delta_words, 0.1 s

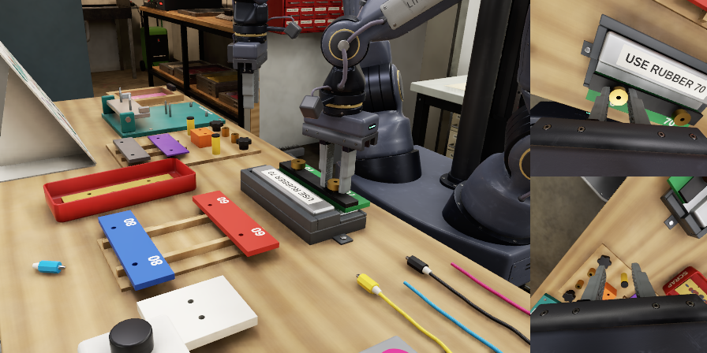R -26 252 987, 1 100 0, -19 1 -98, 38. L 118 318 719, 0 100 0, -73 0 68, 26. Base. Camera 1243, 0 40 92, 100 -1 0

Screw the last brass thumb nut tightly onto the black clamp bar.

R right 0 L right 1 near 1 cw 31 close 26 B500500500
